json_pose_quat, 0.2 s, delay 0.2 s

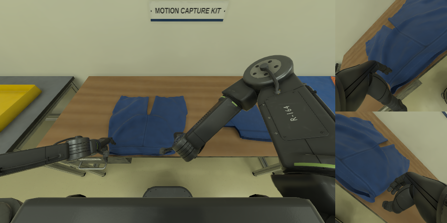R 340 -45 899, -11 0 -99, 99 0 -11, 25, tips 13 21 105, 18 58 105, 4 59 105, -10 58 102, -23 60 91. L 324 296 865, -21 0 -98, -98 0 21, 81, tips 13 9 104, 20 -85 106, 5 -89 105, -9 -34 56, -18 -32 53. Base. Head 0 52. Camera 128 2 1441, 62 0 -78, 0 -100 0
{"right": {"position": [0.340, -0.045, 0.899], "rotation": [0.037, -0.705, -0.707, 0.039], "gripper": 0.025, "thumb": [0.013, 0.021, 0.105], "index": [0.018, 0.058, 0.105], "middle": [0.004, 0.059, 0.105], "ring": [-0.010, 0.058, 0.102], "little": [-0.023, 0.060, 0.091]}, "left": {"position": [0.324, 0.296, 0.865], "rotation": [0.073, 0.703, -0.704, -0.074], "gripper": 0.081, "thumb": [0.013, 0.009, 0.104], "index": [0.020, -0.085, 0.106], "middle": [0.005, -0.089, 0.105], "ring": [-0.009, -0.034, 0.056], "little": [-0.018, -0.032, 0.053]}, "base": [0.000, 0.000, 0.000], "head": [0.000, 0.900]}

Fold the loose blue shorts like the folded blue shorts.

{"right": {"position": [0.391, -0.102, 0.901], "rotation": [0.031, -0.706, -0.707, 0.032], "gripper": 0.022, "thumb": [0.013, 0.022, 0.105], "index": [0.018, 0.057, 0.105], "middle": [0.004, 0.056, 0.105], "ring": [-0.010, 0.057, 0.102], "little": [-0.023, 0.059, 0.091]}, "left": {"position": [0.383, 0.266, 0.890], "rotation": [0.049, 0.705, -0.706, -0.048], "gripper": 0.047, "thumb": [0.013, -0.014, 0.104], "index": [0.020, -0.070, 0.105], "middle": [0.005, -0.068, 0.105], "ring": [-0.009, -0.034, 0.055], "little": [-0.018, -0.033, 0.050]}, "head": [-0.002, 0.900]}
